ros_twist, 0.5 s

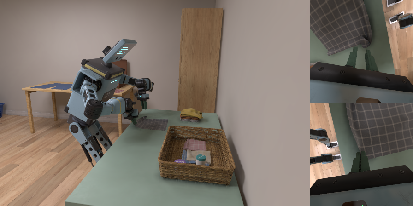R 368 -143 38, 19 46 -87, 98 -1 21, 2. L 395 53 105, 15 -4 -99, -81 57 -15, 23. Base. Camera 824 -1709 622, -18 95 -25, 98 19 1

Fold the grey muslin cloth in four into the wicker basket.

right_twist: {linear: {x: 0.000, y: 0.000, z: 0.000}, angular: {x: 0.00, y: 0.00, z: 0.00}}
right_gripper: {position: 0.000}
left_twist: {linear: {x: 0.003, y: 0.013, z: 0.015}, angular: {x: 0.04, y: -0.06, z: -0.72}}
left_gripper: {position: 0.026}
cmd_vel: {linear: {x: 0.000, y: 0.000}, angular: {z: 0.000}}
